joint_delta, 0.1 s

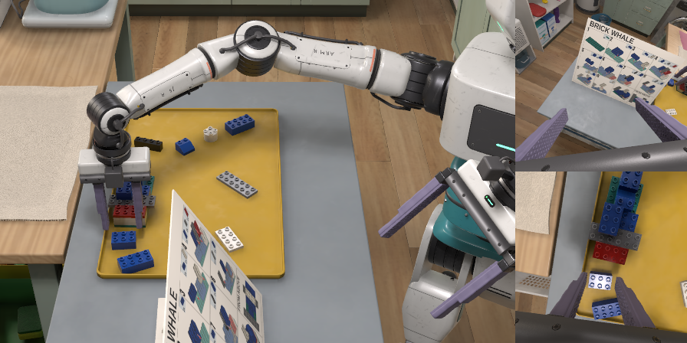R joints -61 116 34 46 -61 79 119, 436 -669 56, -1 0 -100, -55 83 0, 53. L joints 108 21 -75 86 96 -73 43, 541 -53 323, 38 -52 -76, -51 -81 30, 128. Torso joints 342. Base. Camera 1401 172 1185, -68 -38 -62, -49 87 1

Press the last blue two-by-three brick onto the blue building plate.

R489518473496537476496500 L499501500502499501501500 T501 B500500500
